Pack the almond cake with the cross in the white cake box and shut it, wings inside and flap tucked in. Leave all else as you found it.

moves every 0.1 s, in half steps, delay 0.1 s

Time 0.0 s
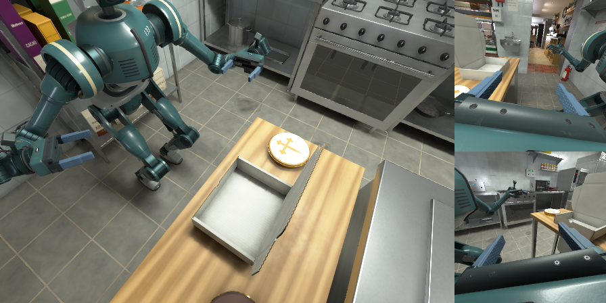C554 R404624344587507548548476416110e322658373 L509618428447507416417513554110e489659509

hold
B503498500
B509493500
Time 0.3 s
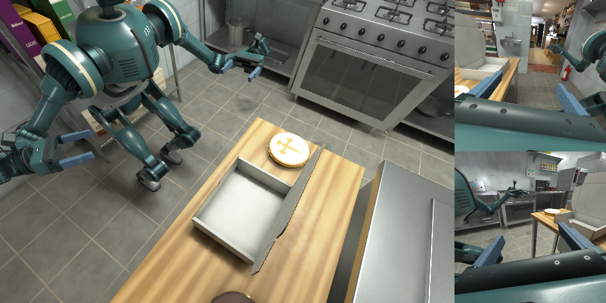C554 R404624344587507548548476416110e322658373 L509618428447507416417513554110e490659509

B518487500
B526480500
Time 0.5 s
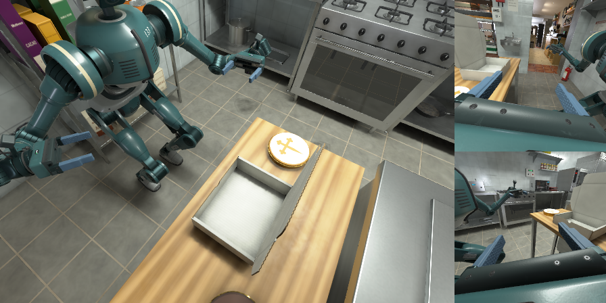C554 R405624341587507548548476416110e323658371 L510618425447507416417513553110e490659507

B533475501
B539471501
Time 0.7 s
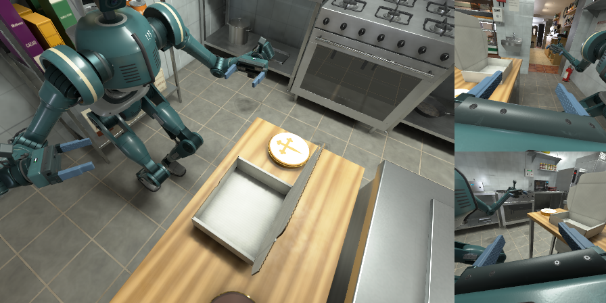C554 R408624334587507548548476416110e325658365 L513618418447507415417513553110e493659501

B543468501
B545467501
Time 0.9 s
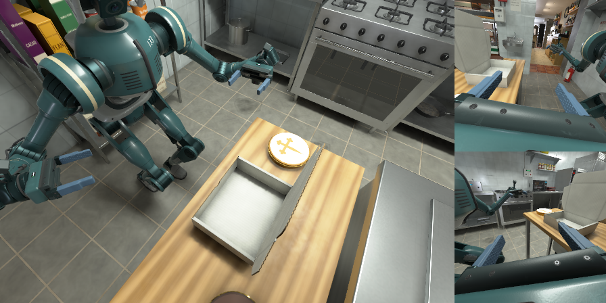C554 R411624326587507548549476416110e329658355 L516618410447507415416513553110e496659491

B545467501
B543468500
